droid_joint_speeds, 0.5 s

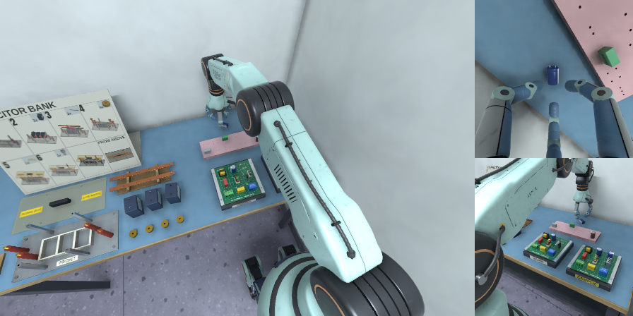R joints -8 61 42 -1 68 -105, 662 94 845, 0 0 -100, -40 92 0, 41, tips 0 -28 147, 25 15 146, -24 14 146. Torso joints 255. Base. Camera 41 191 1490, 52 -15 -84, -28 -96 0

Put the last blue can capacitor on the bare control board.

[0.01, 0.08, -0.03, 0.00, -0.05, -0.03, 0.71, 0.000, 0.000, 0.000, 0.000, 0.000, 0.000, 0.000, 0.000, 0.000, 0.000, 0.000, 0.000, 0.000]
